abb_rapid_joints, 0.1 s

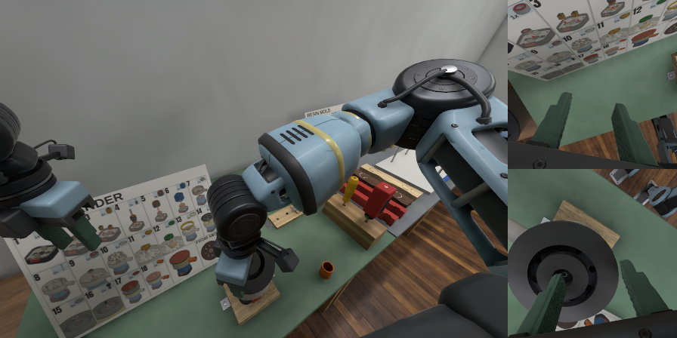R joints 133 19 -111 123 101 -69 38, 339 -50 165, 0 -2 -100, -86 50 -1, 59. L joints 135 50 -99 115 -71 92 46, 422 222 279, -1 0 -100, -32 -95 0, 44. Torso joints 455. Base. Head -16 36. Camera 168 -24 566, 77 -22 -59, -28 -96 0
T_ROB_R: MoveAbsJ [132.6,19.2,-111.1,123.3,101.2,-68.8,38.3], vmax, fine, tool0;
T_ROB_R: g_MoveTo 59.1;
T_ROB_L: MoveAbsJ [134.9,49.6,-99.1,115.1,-71.4,92.4,45.7], vmax, fine, tool0;
T_ROB_L: g_MoveTo 44.3;
Set_torso [455.3];
Set_base [0.0,0.0,0.0];
Set_head [-16.0,36.5];

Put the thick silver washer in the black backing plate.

T_ROB_R: MoveAbsJ [134.4,20.8,-109.0,123.1,104.2,-71.0,36.7], vmax, fine, tool0;
Set_base [0.0,0.1,0.0];
